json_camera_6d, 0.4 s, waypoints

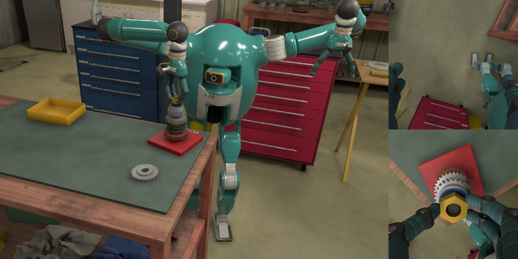R -64 -114 1256, -4 88 48, -63 -40 67, 30, tips 0 -24 145, 12 24 146, -12 23 147. L 528 -217 1325, -4 87 48, -100 -3 -2, 126, tips 0 75 145, 12 -74 147, -12 -74 147. Base. Camera 698, 4 -88 -48
{"right": {"position": [-0.064, -0.114, 1.256], "rotation": [-0.779, 0.274, -0.564, -0.626, -0.396, 0.672], "gripper": 0.030, "thumb": [0.000, -0.024, 0.145], "index": [0.012, 0.024, 0.146], "middle": [-0.012, 0.023, 0.147]}, "left": {"position": [0.528, -0.217, 1.325], "rotation": [0.004, 0.484, -0.875, -0.999, -0.033, -0.023], "gripper": 0.126, "thumb": [0.000, 0.075, 0.145], "index": [0.012, -0.074, 0.147], "middle": [-0.012, -0.074, 0.147]}, "base": [0.000, 0.000, 0.000]}

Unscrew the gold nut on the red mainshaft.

{"right": {"position": [-0.064, -0.115, 1.256], "rotation": [0.035, 0.475, -0.879, -0.999, -0.018, -0.050], "gripper": 0.015, "thumb": [0.000, -0.012, 0.141], "index": [0.012, 0.014, 0.143], "middle": [-0.012, 0.013, 0.144]}, "left": {"position": [0.528, -0.217, 1.325], "rotation": [0.004, 0.483, -0.875, -0.999, -0.033, -0.023], "gripper": 0.126, "thumb": [0.000, 0.075, 0.145], "index": [0.012, -0.074, 0.147], "middle": [-0.012, -0.074, 0.147]}, "base": [0.000, 0.000, 0.000]}
